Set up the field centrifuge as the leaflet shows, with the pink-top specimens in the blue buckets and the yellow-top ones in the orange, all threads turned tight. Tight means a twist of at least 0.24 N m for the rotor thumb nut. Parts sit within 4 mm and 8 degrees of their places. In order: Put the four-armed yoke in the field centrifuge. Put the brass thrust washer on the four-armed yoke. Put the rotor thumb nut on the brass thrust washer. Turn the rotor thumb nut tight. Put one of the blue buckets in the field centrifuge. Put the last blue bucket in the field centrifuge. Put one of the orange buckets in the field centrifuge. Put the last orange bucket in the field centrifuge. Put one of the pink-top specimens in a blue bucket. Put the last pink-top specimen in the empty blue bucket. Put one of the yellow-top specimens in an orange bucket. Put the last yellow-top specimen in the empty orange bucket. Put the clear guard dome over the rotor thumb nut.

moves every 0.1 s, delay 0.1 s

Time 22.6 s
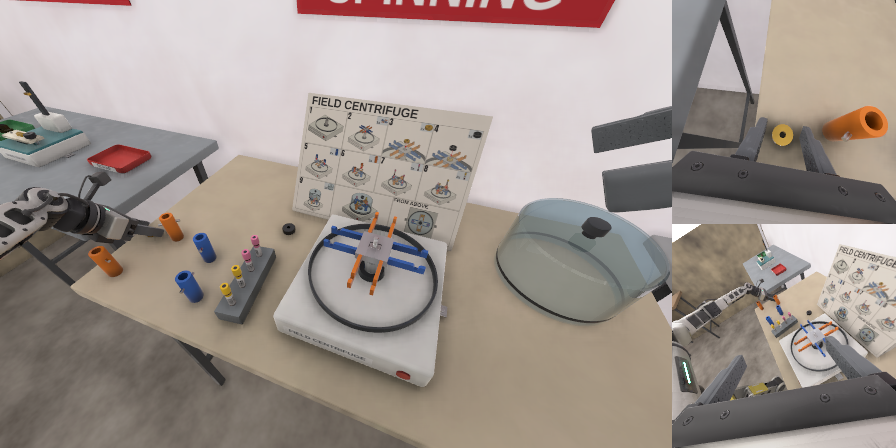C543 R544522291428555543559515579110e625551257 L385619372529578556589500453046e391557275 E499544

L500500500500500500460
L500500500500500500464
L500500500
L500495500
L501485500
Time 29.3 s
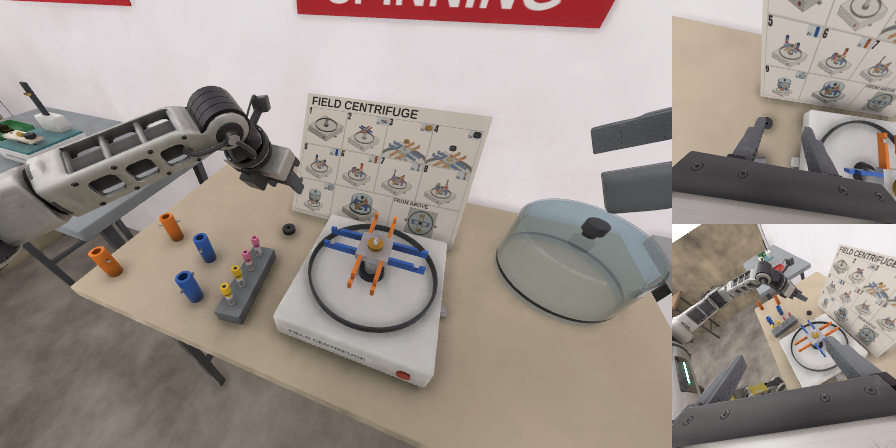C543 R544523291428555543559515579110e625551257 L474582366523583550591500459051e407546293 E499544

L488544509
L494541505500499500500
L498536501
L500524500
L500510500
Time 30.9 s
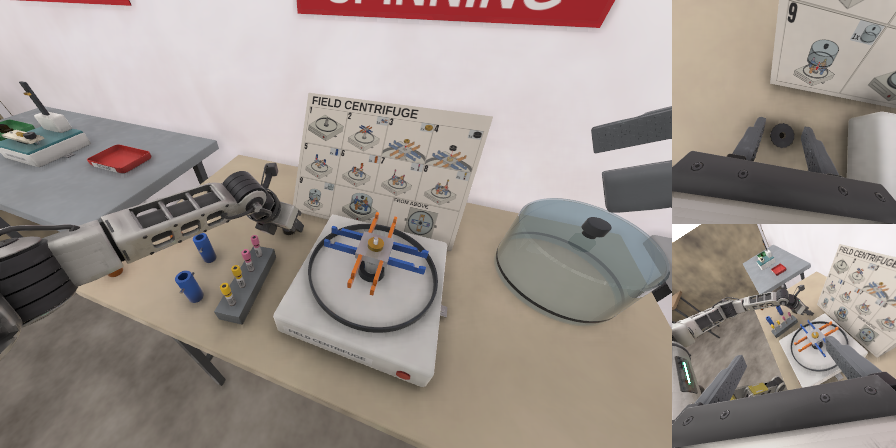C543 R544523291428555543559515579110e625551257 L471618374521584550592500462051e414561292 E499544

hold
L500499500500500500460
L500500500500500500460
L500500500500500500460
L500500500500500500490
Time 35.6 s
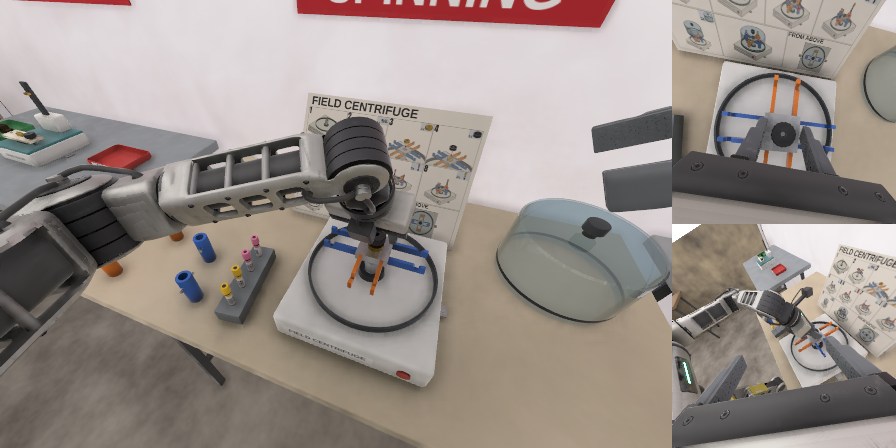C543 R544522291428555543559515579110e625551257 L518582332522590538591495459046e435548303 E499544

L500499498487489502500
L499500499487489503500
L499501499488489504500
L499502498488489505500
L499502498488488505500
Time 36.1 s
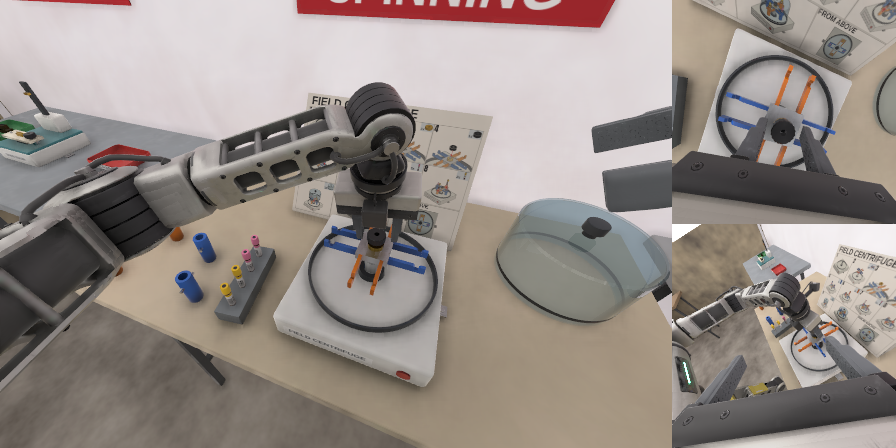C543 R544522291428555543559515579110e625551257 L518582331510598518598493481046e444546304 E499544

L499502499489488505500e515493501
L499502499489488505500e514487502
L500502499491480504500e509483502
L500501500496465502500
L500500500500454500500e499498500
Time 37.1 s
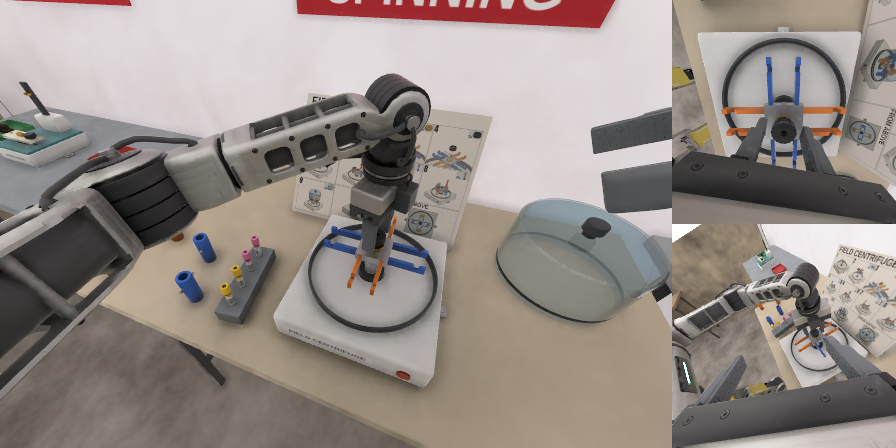C543 R544523291428555543559515579110e625551257 L518583330500600500547500588046e451542305 E499544

L500500500500462500500
L500500500500482500500
hold
hold
L500500500500500500460
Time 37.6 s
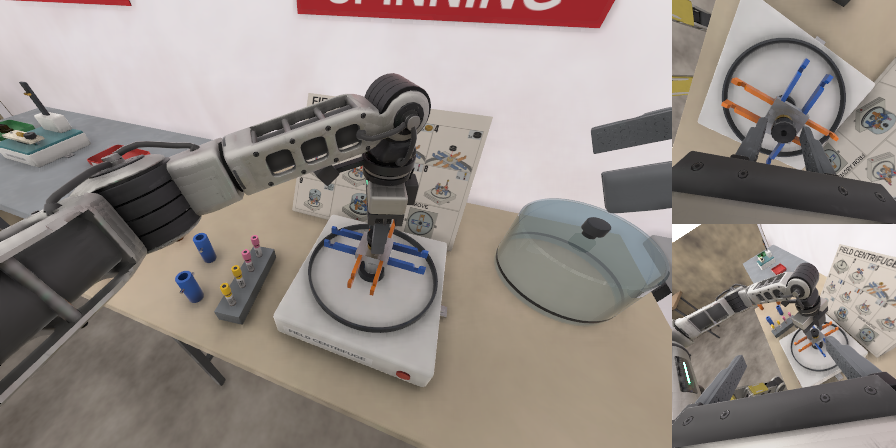C543 R544523291428555543559515579110e625551257 L518583330500600500505500600046e452543305 E499544

L500500500500500500460
L500500500500500500468
hold
L500500501500504500500
L500500501500523500500
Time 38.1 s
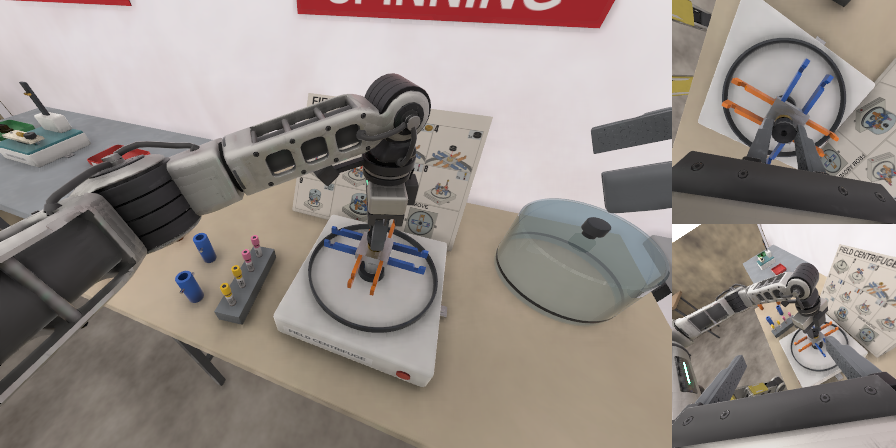C543 R544523291428555543559515579110e625551257 L518583330500600500505500600030e452543305 E499544

L500500501500543500500
L500500501500552500500
L500500501500553500500
L500500501500553500500
L500500501500554500500
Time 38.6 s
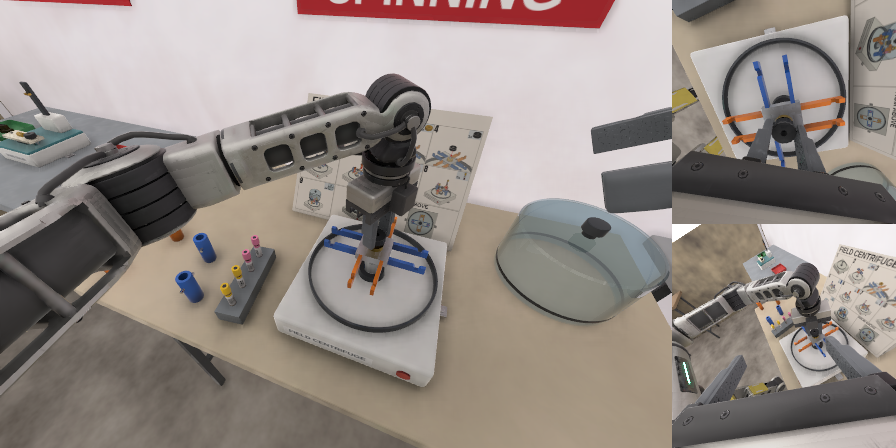C543 R544523291428555543559515579110e625551257 L518583330500600500577500564030e451541305 E499544

L500500501500554500500
L500500501500554500500
L500500501500554500500
L500500501500553500500
L500500501500553500500
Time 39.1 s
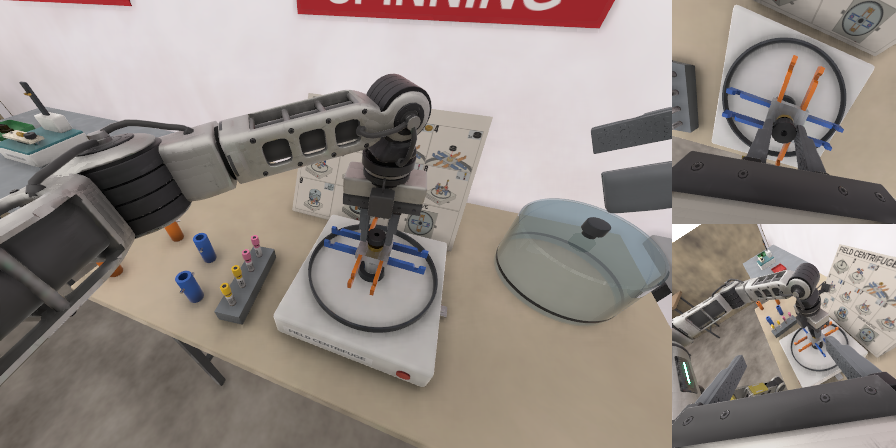C543 R544523291428555543559515579110e625551257 L518584330500600500595500468030e451538306 E499544

L500500501500554500500
L500500501500554500500
L500500501500554500500e500500500
L500500501500553500500
L500500501500553500500
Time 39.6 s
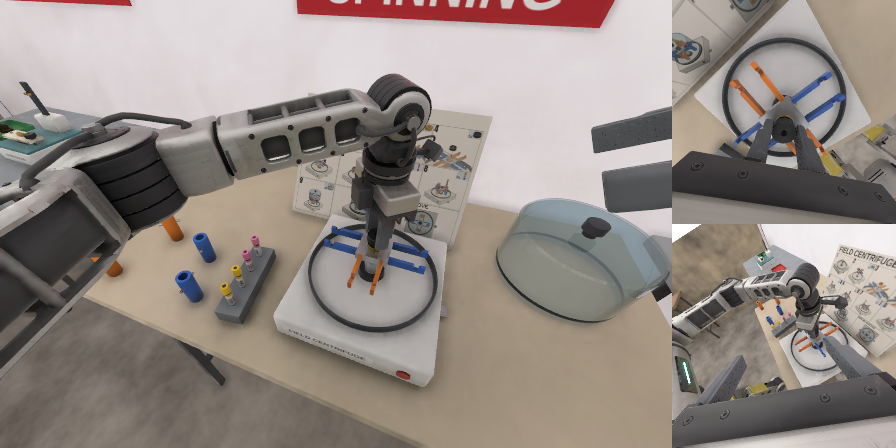C543 R544522291428555543559515579110e625551257 L518583330500600500523500403030e450536306 E499544

L500500501500554500500
L500500501500554500500
L500500501500554500500
L500500501500554500500
L500500501500553500500
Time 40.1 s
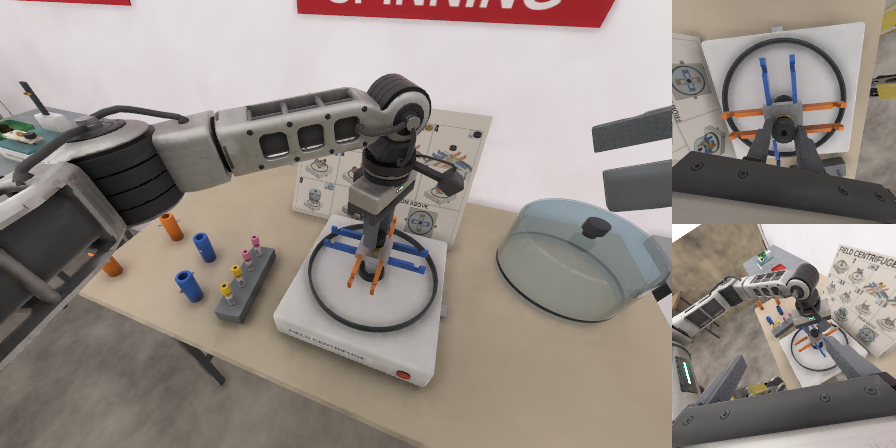C543 R544522291428555543559515579110e625551257 L518583330500600500429500429030e450535306 E499544

L500500501500553500500
L500500501500554500500
L500500501500554500500
L500500501500554500500
L500500501500553500500
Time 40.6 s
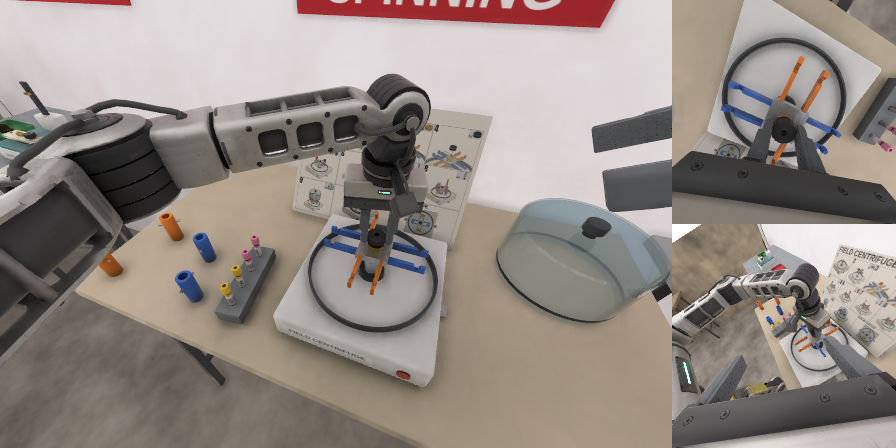C543 R544522291428555543559515579110e625551257 L518583330500600500403500523030e450533306 E499544

L500500501500553500500
L500500501500550500500
L500500501500531500500
L500500501500511500500
hold
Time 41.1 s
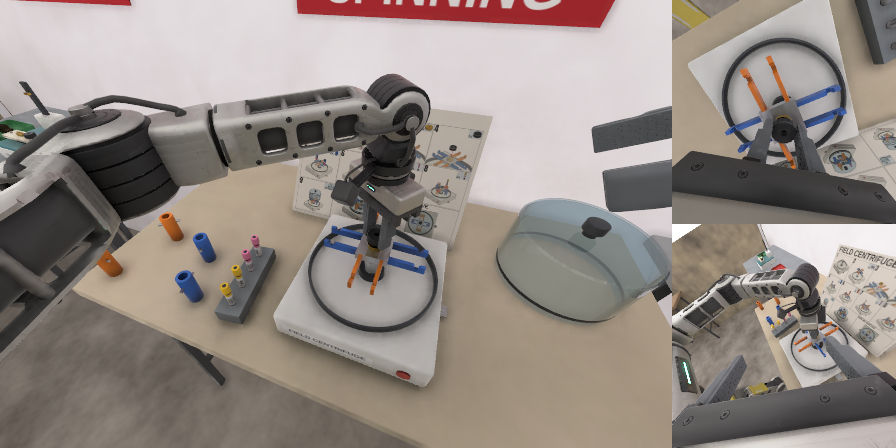C543 R544522291428555543559515579110e625551257 L518583330500600500447500585030e450532306 E499544

hold
L500500501500500500512
hold
L500500500
hold
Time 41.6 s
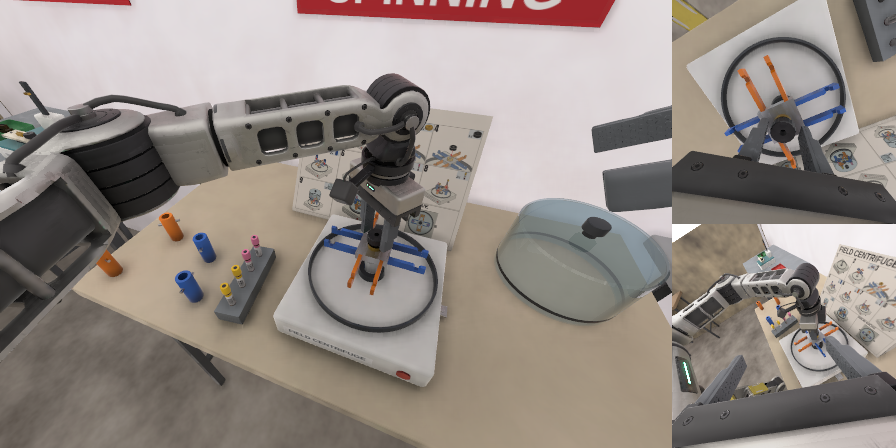C543 R544522291428555543559515579110e625551257 L518583331500600500447500585042e450532306 E499544

L500500499500496500500
L500500500500477500500
L500500500500457500500e501504500
L500500500500448500500
L500500500500446500500
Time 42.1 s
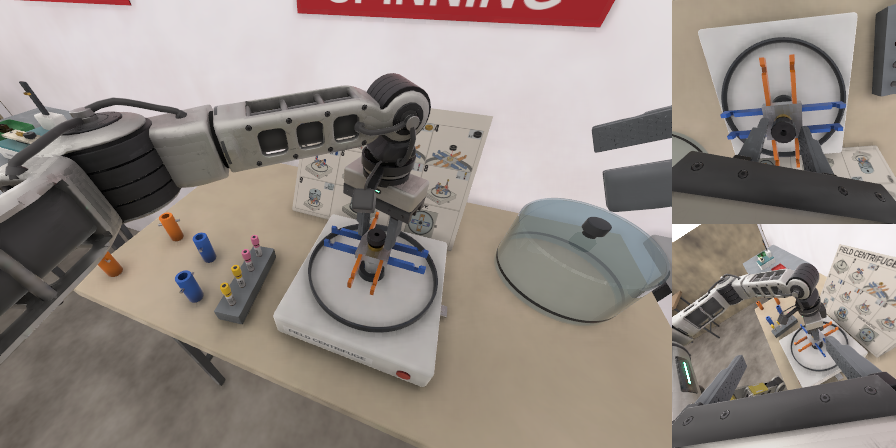C543 R544522291428555543559515579110e625550257 L518583330500600500411500545042e450533306 E499544

L500500500500446500500
L500500500500446500500
L500500500500446500500
L500500500500446500500
L500500500500446500500
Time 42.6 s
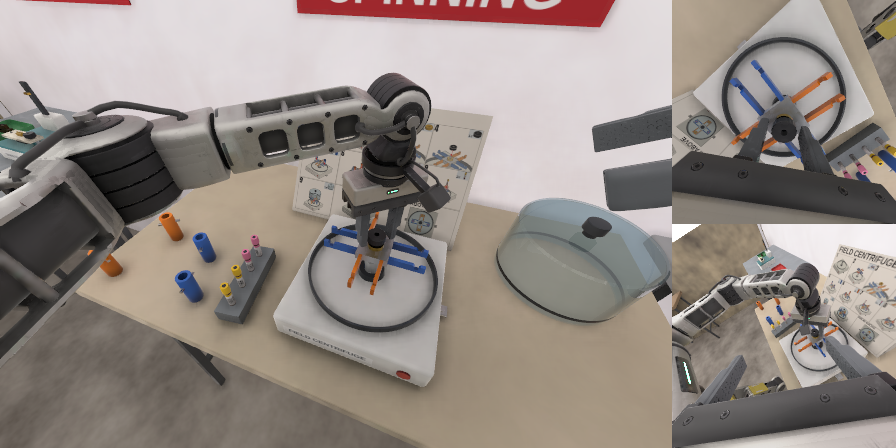C543 R544522291428555543559515579110e625550257 L518583330500600500410500456042e450534306 E499544

L500500500500446500500
L500500500500446500500e502505500
L500500500500446500500
L500500500500446500500
L500500500500446500500
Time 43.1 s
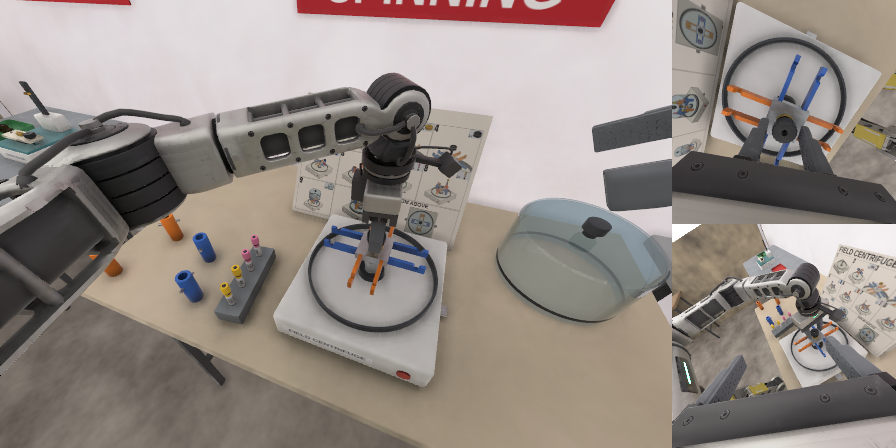C543 R544522291428555543559515579110e625550257 L518583330500600500491500400042e450535306 E499544

L501500500500446500500
L501500500501446500500
L500500500501446500500
L499500499500446500500e499507499
L499500500500446500500
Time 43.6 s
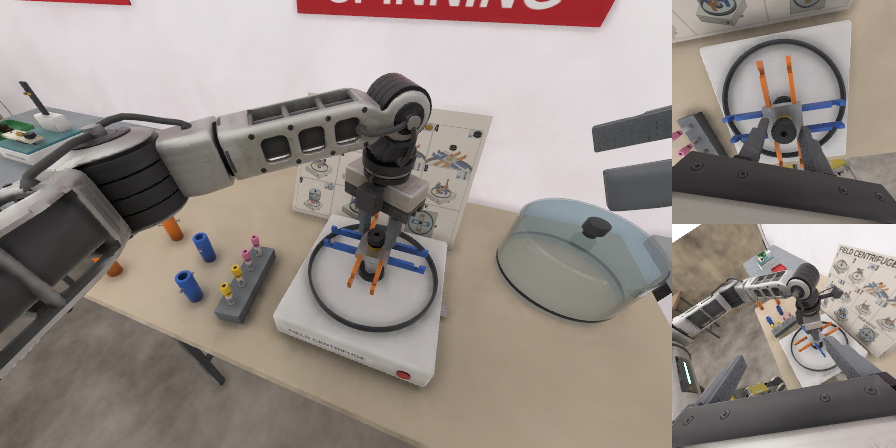C543 R544522291428555543559515579110e625551257 L518583331500600500580500440042e450536306 E499544

L501500500500446500500
L501500500500446500500
L500500500500446500500
L499500500500446500500
L500500500500447500500
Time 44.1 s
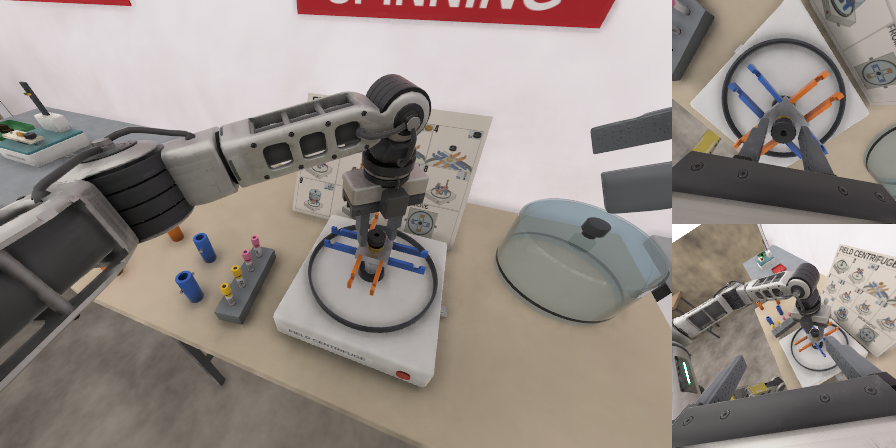C543 R544523291428555543559515579110e625551257 L518584330500600500593500538042e451540305 E499544

L500500500500446500500
L500500500500446500500
L500500500500446500500
L500500500500450500500
L500500500500469500500
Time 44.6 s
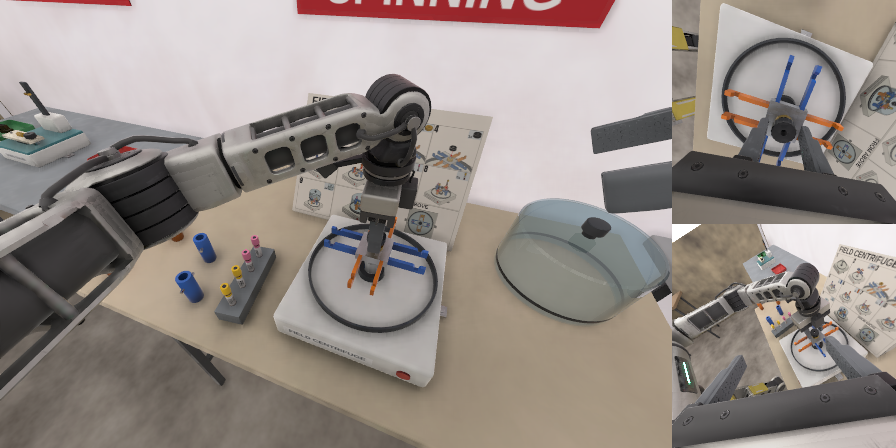C543 R544523291428555543559515579110e625551257 L518584330500600500517500599042e451542305 E499544

L500500500500489500500
hold
hold
L500501500500500500460
L500500500500500500460
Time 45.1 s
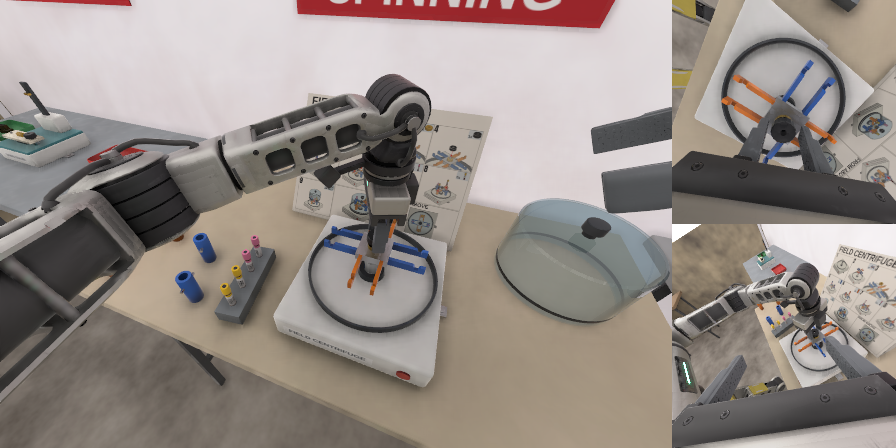C543 R544523291428555543559515579110e625551257 L518584330500600500498500600040e452542305 E499544

L500500501500500500470
hold
L500500501500504500500
L500500501500523500500
L500500501500543500500e499499500
L500500501500552500500
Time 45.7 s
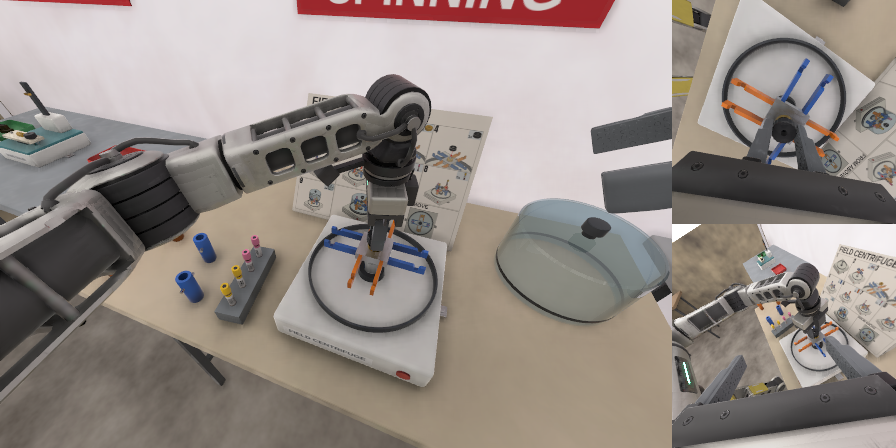C543 R544523291428555543559515579110e625551257 L518584330500600500513500599030e452542305 E499544

L500500501500554500500
L500500501500555500500
L500500501500555500500
L500500501500554500500
L500500501500554500500
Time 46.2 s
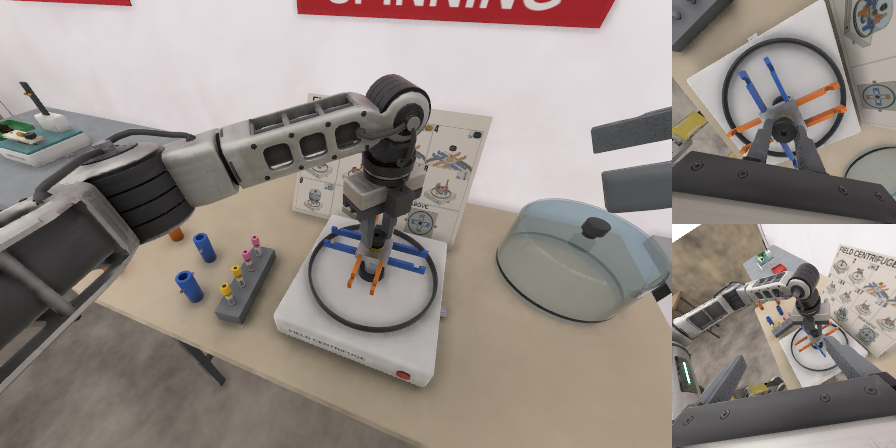C543 R544523291428555543559515579110e625551257 L518584330500600500595500532030e451539306 E499544

L500500501500554500500
L500500501500554500500
L500500501500554500500
L500500501500554500500
L500500501500554500500
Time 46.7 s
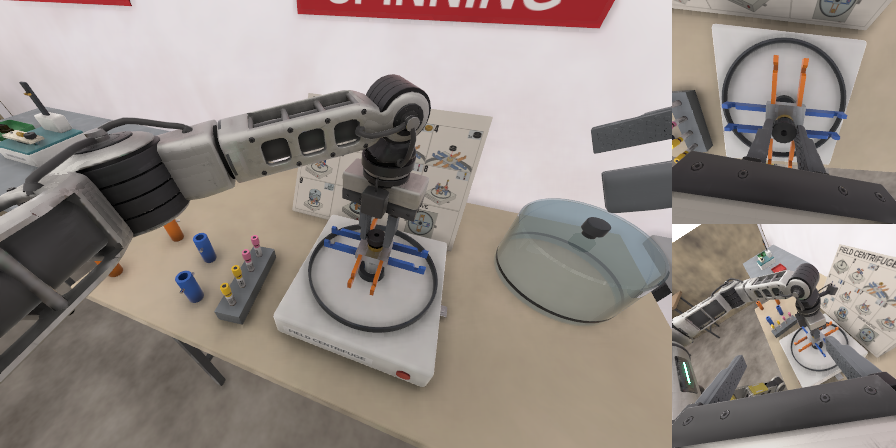C543 R544523291428555543559515579110e625551257 L518584330500600500583500444030e450537306 E499544

L500500501500554500500
L500500501500554500500
L500500501500554500500
L500500501500554500500
L500500501500554500500e501502500
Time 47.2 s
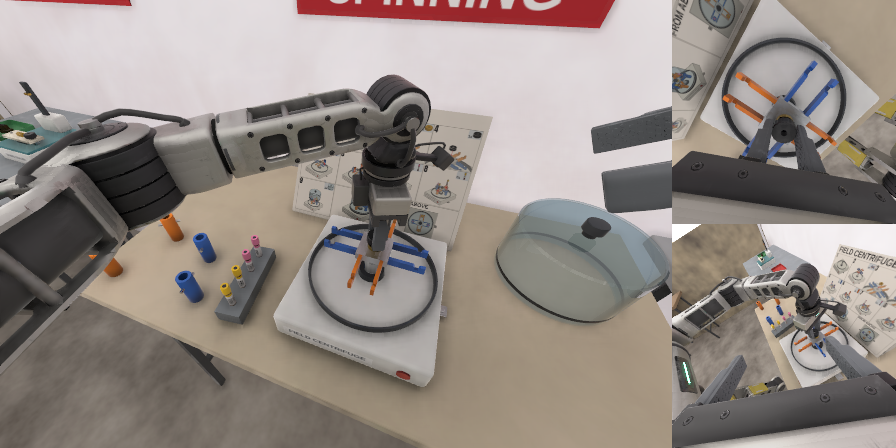C543 R544523291428555543559515579110e625551257 L518584330500600500495500400030e450535306 E499544

L500500501500554500500
L500500501500554500500
L500500501500555500500
L500500501500555500500
L500500501500554500500
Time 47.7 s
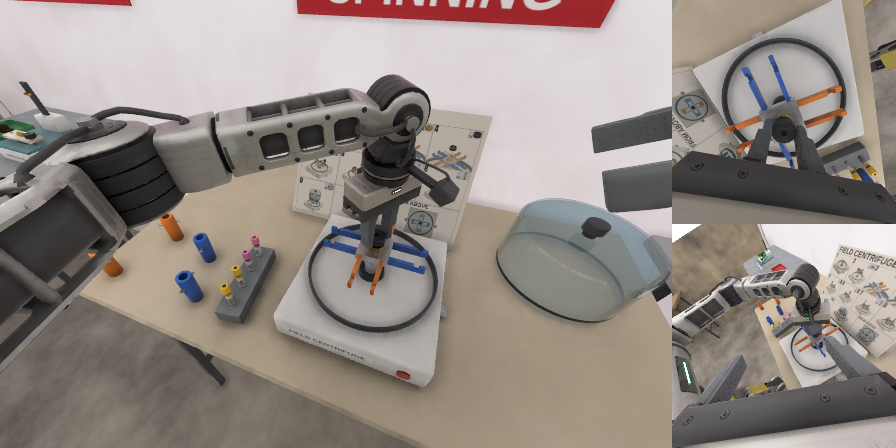C543 R544522291428555543559515579110e625551257 L518584330500600500412500452030e450535306 E499544

L500500501500554500500
L500500501500554500500
L500500501500554500500
L500500501500554500500
L500500501500550500500
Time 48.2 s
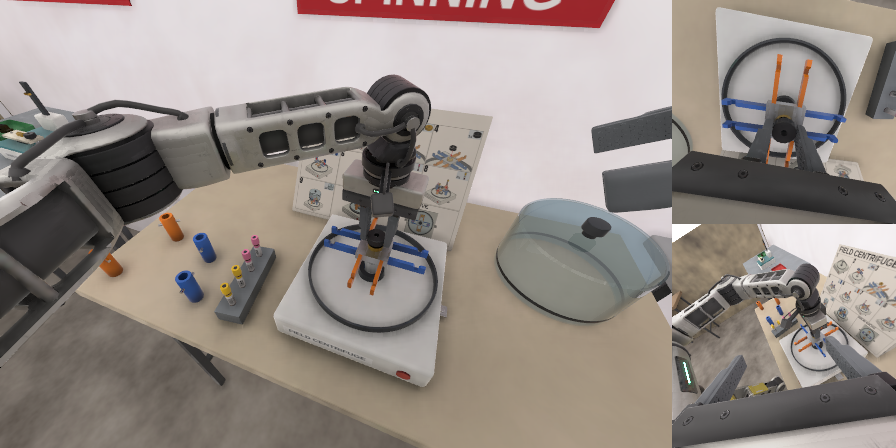C543 R544522291428555543559515579110e625551257 L518584330500600500419500559030e450533306 E499544

L500500501500531500500
L500500501500511500500
hold
hold
L500500501500500500512
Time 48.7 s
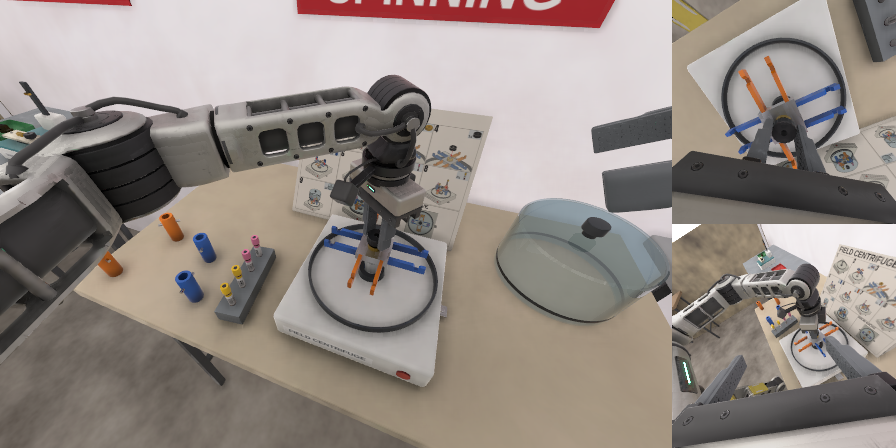C543 R544522291428555543559515579110e625551257 L518584330500600500448500585030e450533306 E499544

hold
L500500500
hold
L500500499500496500500
L500500500500477500500
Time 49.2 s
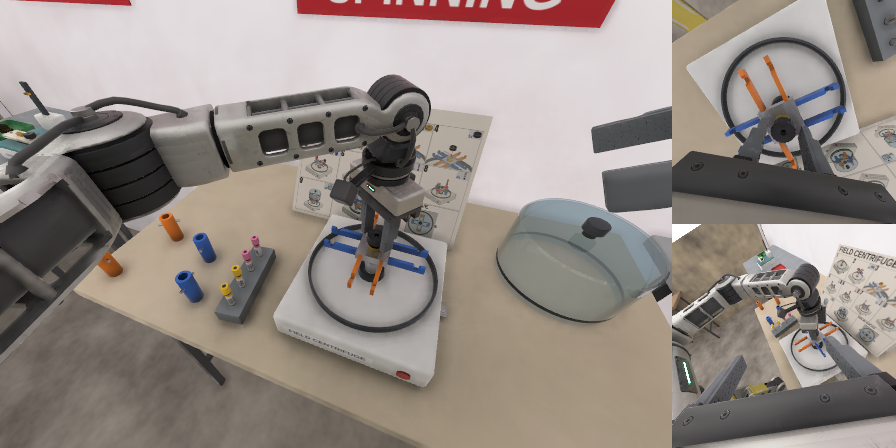C543 R544522291428555543559515579110e625551257 L518584331500600500448500585042e450533306 E499544

L500500500500457500500
L500500500500447500500
L500500500500446500500
L500500500500446500500
L500500500500446500500e501504500
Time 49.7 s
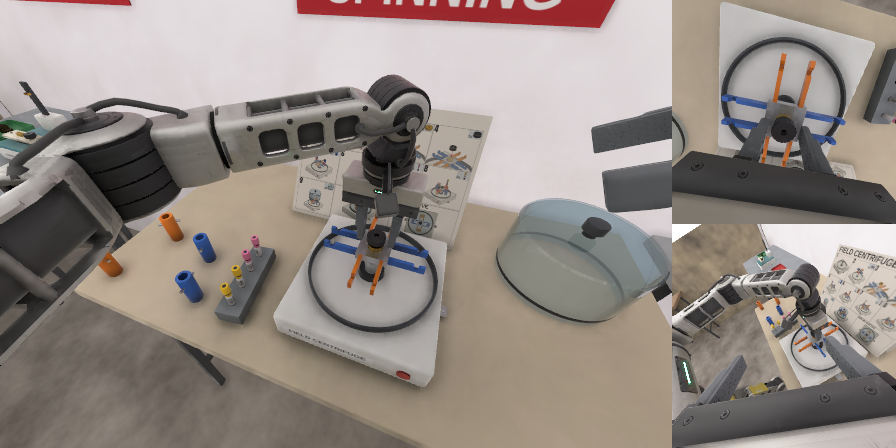C543 R544522291428555543559515579110e625551257 L518584330500600500404500527042e450533306 E499544

L500500500500446500500
L500500500500446500500
L500500500500446500500
L500501500500446500500
L500500500500446500500
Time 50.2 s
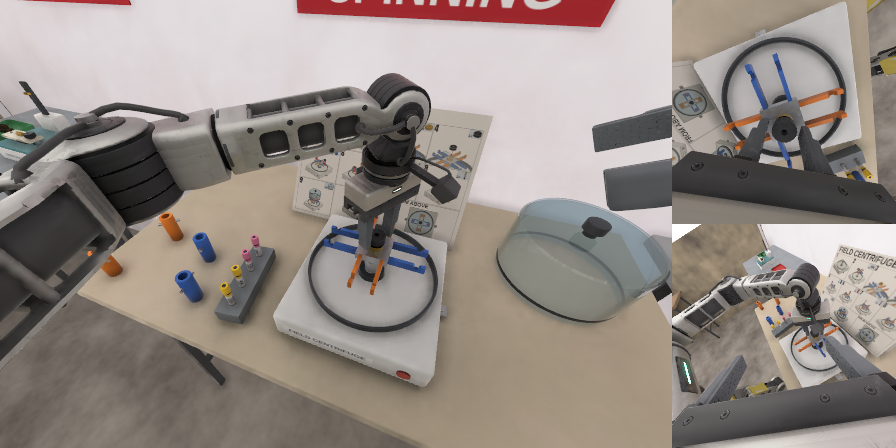C543 R544522291428555543559515579110e625550257 L518583331500600500427500431042e450534306 E499544

L500500500500446500500e501504500
L500500500500446500500
L500500500500446500500
L500500500501446500500
L500500500501446500500
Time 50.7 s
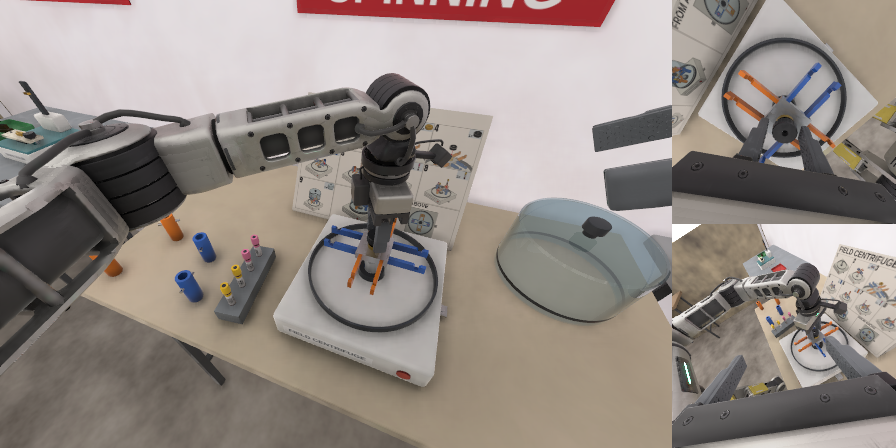C543 R544522291428555543559515579110e625550257 L518583331500600499521499402042e450536306 E499544

L500500500500446500500
L500500500499446500500e502507499
L500500500500446500500
L500500500500446500500
L500500500500446500500
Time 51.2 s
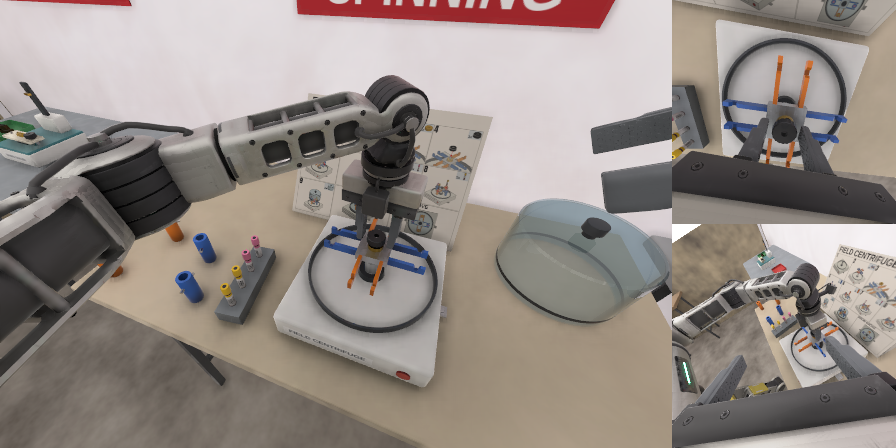C543 R544523291428555543559515579110e625551257 L518584331500600500595500467042e451539305 E499544

L500500500500446500500
L500500499500446500500
L500500500500446500500
L500500500500446500500
L500501500500446500500
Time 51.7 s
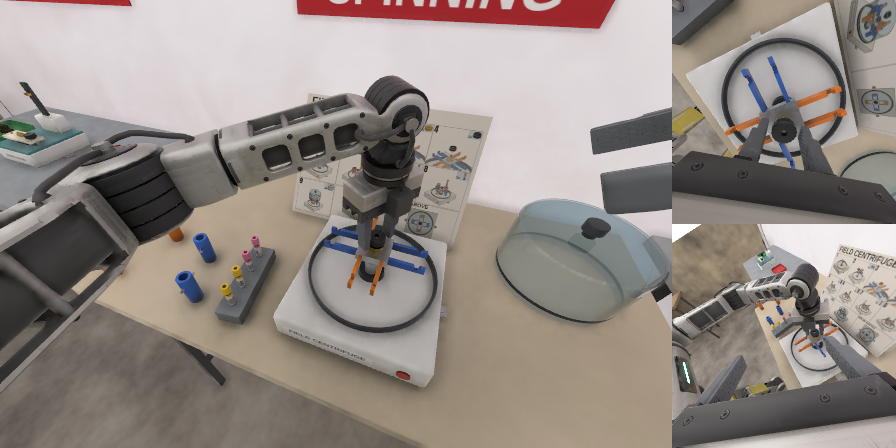C543 R544523291428555543559515579110e625551257 L518584330500600500577499564042e451540305 E499544

L500500500499446500500
L500500500499450500500
L500500500500469501500
L500500500500489500500
L500500500500498500500
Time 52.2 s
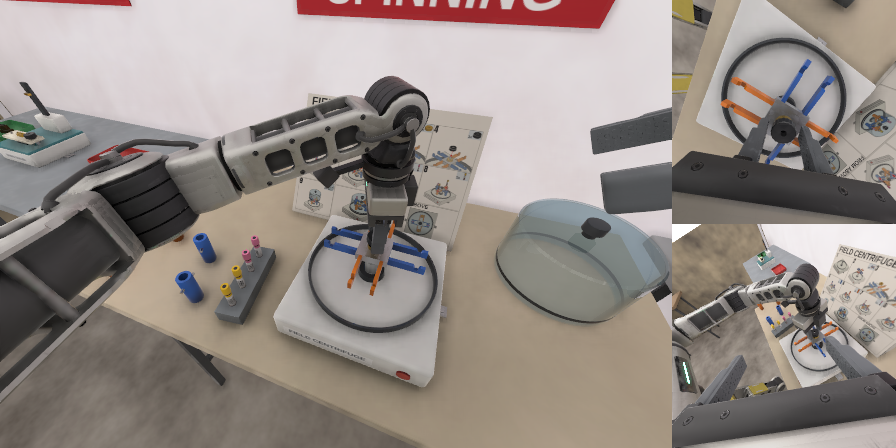C543 R544523291428555543559515579110e625551257 L518584330500600500499500600042e452542305 E499544

hold
L500500500500501500460
L500500500500501500460
L500500501500500500469
hold
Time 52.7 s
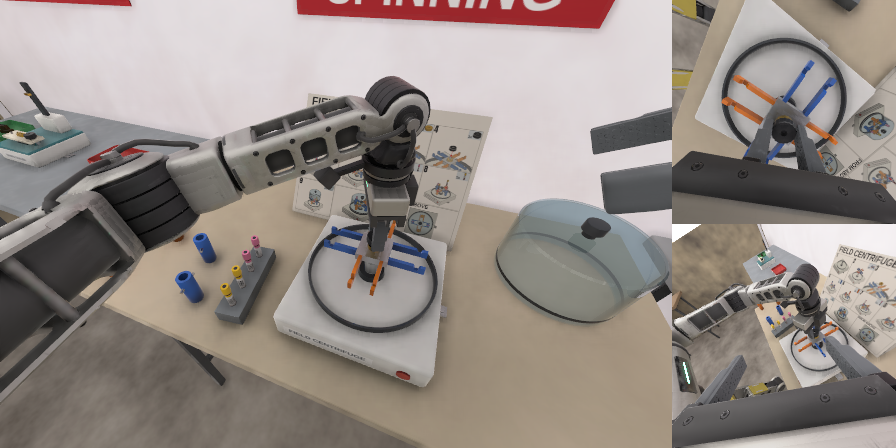C543 R544523291428555543559515579110e625551257 L518584330500600500499500600030e452542305 E499544

L500500501500503500500
L500500501500523500500
L500500501500543500500
L500500501500552500500e499499500
L500500501500554500500
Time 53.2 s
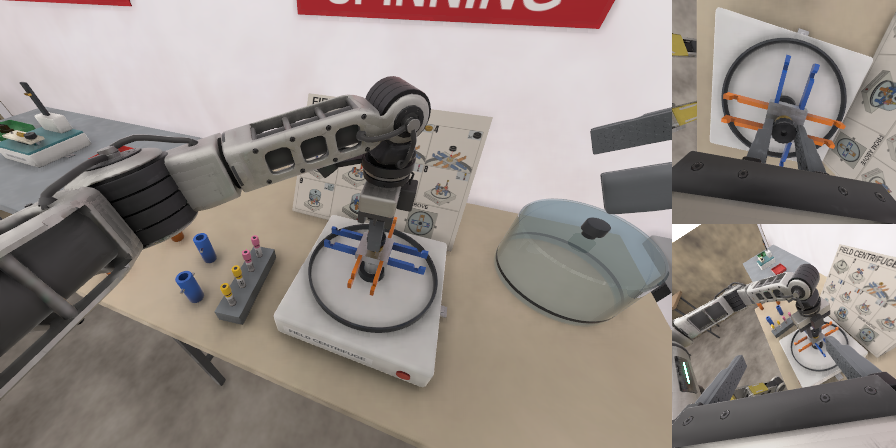C543 R544523291428555543559515579110e625551257 L518584330500600500540500591030e451541305 E499544

L500500501500554500500
L500500501500554500500
L500500500500554500500
L500500500500554500500
L500500500500554500500
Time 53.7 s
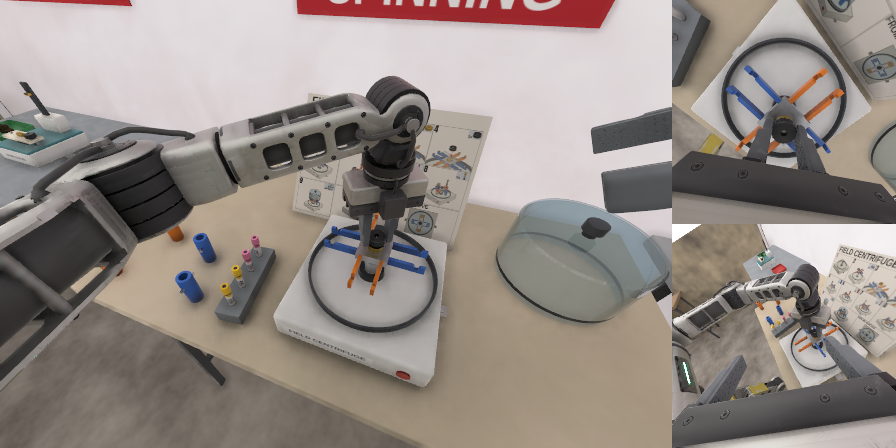C543 R544523291428555543559515579110e625551257 L518584330500600500599500513030e451539305 E499544

L500500501500555500500
L500500501500555500500
L500500501500554500500
L500500500500554500500
L500500501500554500500
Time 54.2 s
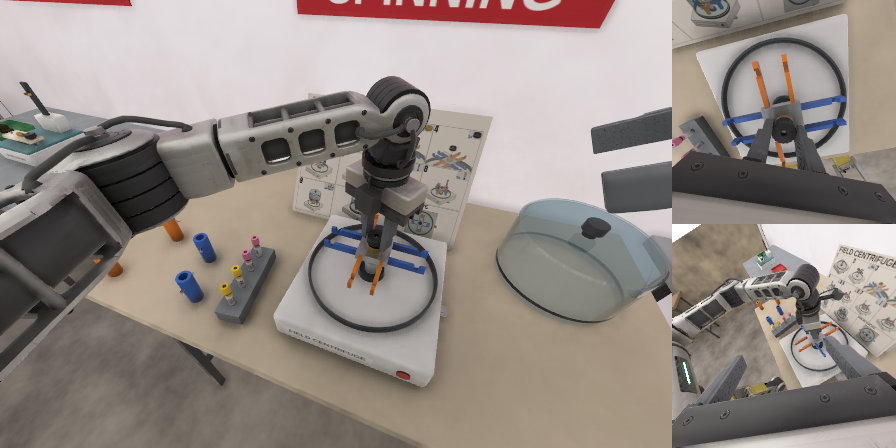C543 R544523291428555543559515579110e625551257 L518584330500600500562500422030e450537306 E499544

L500500501500554500500
L500500501500554500500
L500500501500554500500
L500500501500554500500
L500500501500554500500
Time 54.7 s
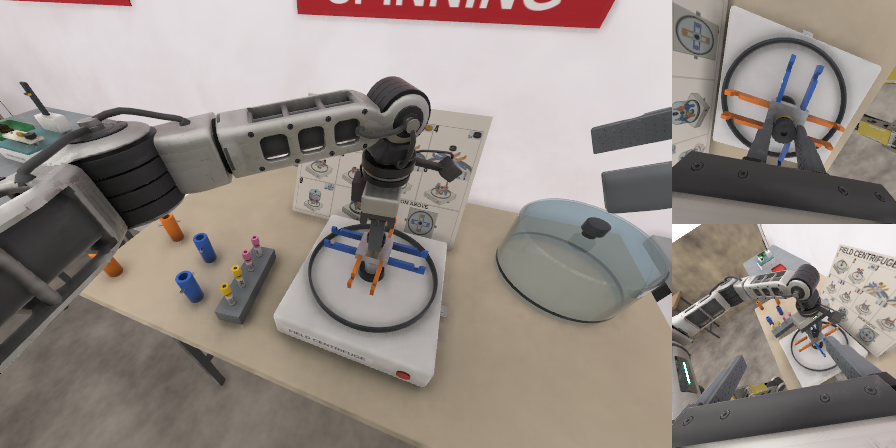C543 R544523291428555543559515579110e625551257 L518584330500600500465500406030e450535306 E499544

L500500501500554500500
L500500501500554500500
L500500501500554500500e501502500
L500500501500554500500
L500500501500554500500
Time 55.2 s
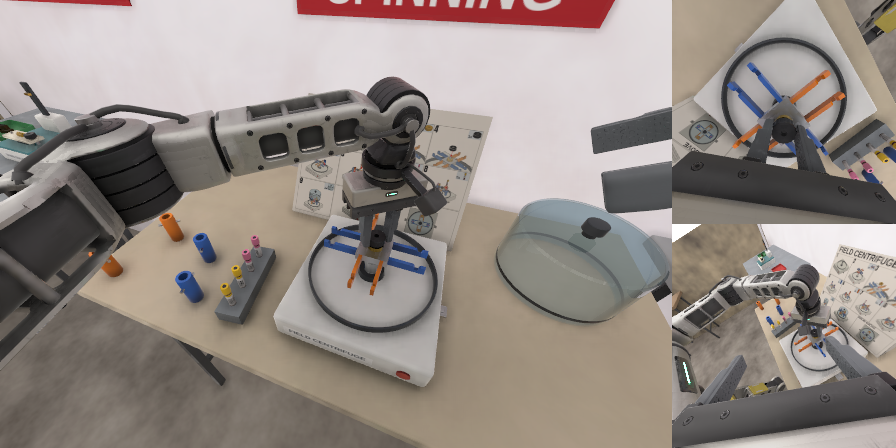C543 R544523291428555543559515579110e625551257 L518584330500600500402500481030e450534306 E499544

L500500501500554500500
L500500501500554500500
L500500501500554500500
L500500501500550500500
L500500501500531500500
